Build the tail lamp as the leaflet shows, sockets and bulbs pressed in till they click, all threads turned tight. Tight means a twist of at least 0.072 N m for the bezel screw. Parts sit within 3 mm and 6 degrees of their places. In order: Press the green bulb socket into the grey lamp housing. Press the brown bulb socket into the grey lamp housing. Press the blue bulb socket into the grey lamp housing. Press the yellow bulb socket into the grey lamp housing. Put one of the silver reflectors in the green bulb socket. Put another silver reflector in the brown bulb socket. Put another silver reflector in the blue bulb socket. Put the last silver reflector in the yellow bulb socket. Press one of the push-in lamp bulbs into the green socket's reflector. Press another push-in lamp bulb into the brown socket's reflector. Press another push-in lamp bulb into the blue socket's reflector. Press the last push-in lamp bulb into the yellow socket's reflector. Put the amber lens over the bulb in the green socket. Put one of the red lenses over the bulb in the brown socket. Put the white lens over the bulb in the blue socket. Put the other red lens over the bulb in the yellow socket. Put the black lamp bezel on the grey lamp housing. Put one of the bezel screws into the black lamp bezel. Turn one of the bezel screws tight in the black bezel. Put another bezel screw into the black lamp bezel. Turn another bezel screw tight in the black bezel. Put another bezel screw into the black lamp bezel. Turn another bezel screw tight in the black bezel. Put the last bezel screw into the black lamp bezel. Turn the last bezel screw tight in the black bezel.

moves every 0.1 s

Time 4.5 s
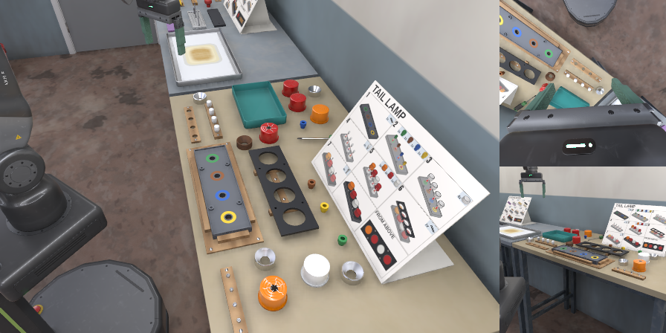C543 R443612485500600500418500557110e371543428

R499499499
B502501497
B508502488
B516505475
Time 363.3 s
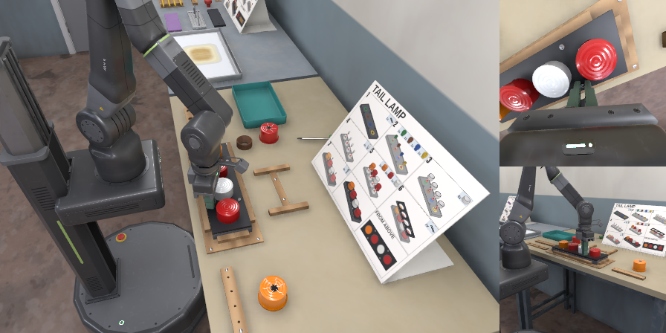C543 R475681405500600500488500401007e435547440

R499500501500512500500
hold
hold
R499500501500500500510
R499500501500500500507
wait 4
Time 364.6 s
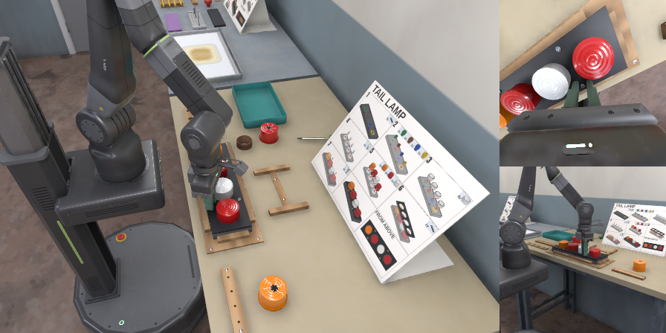C543 R475681405500600500485500401014e435547440

R500499501500450500500
R500499501499445500500
R500500501499444500500
R499500501500444500500
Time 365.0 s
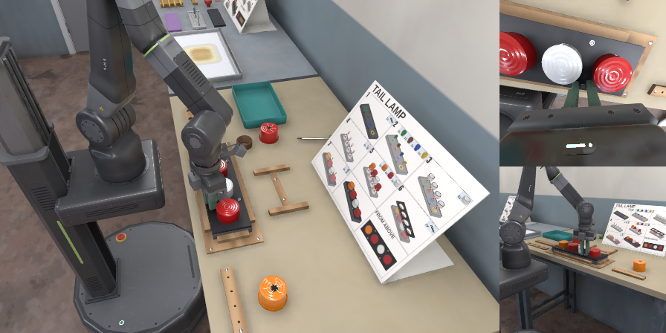C543 R475681405500600500559500419014e435547440

R499500500500444500500
R500499500500444500500
R500499501500444500500
R500500501500444500500
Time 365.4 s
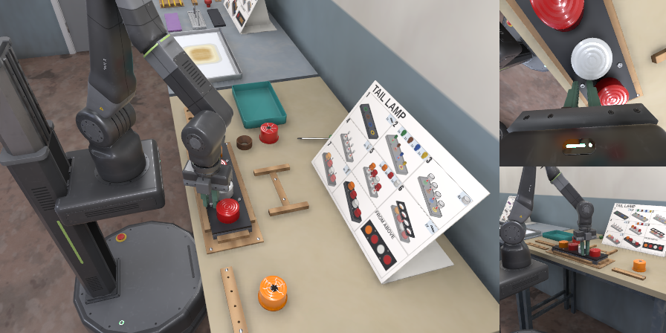C543 R475681405500600500599500490014e435547440

R499500501500444500500
R499500500500444500500
R499499500500444500500
R500499501500444500500
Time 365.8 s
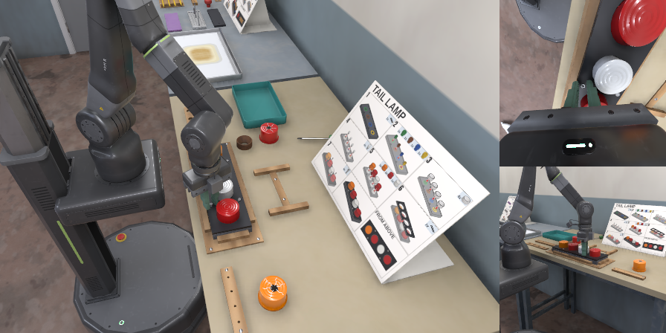C543 R475681404500600500574500567014e435547440

R500499501500444500500
R500500501500444500500
R499500500500444500500
R499500500500444500500
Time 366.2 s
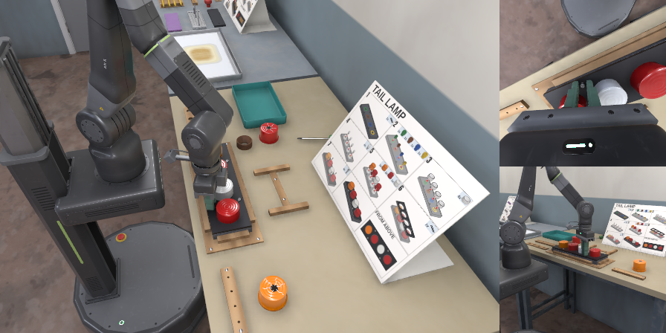C543 R475681405500600500500500600014e435547440

R500499501500444499500
R500499501500444499500
R499500501499444500500
R499500500499444500500
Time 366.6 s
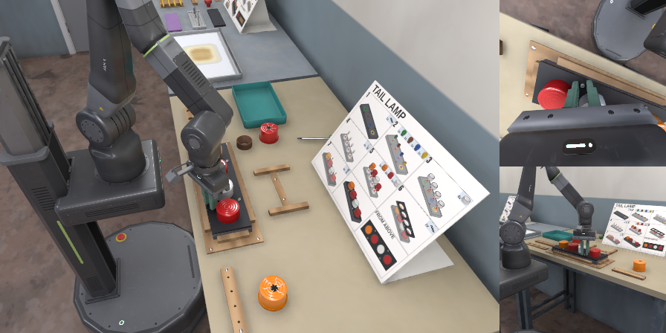C543 R475681405500600500426500567014e435547440

R500500501500444500500
R500499501500444500500
R500499501500444500500
R499499500500444499500
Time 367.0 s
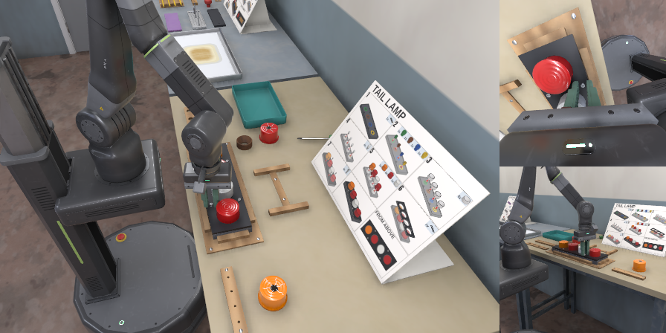C543 R476681405500600500401500489014e435547440

R499500500500444499500
R499500501500444500500
R500500501499456500500
R500499500500478500500
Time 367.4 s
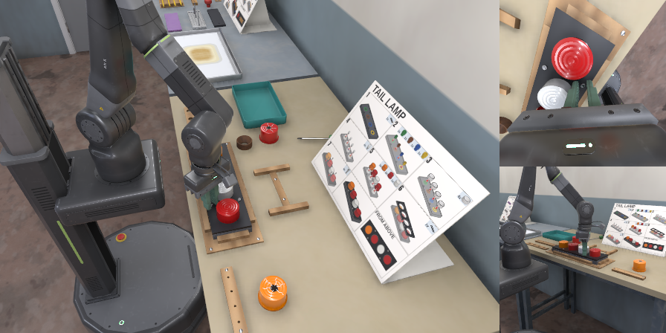C543 R476681405500600500436500423014e435547440

hold
hold
R500500501
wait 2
R499500501
hold
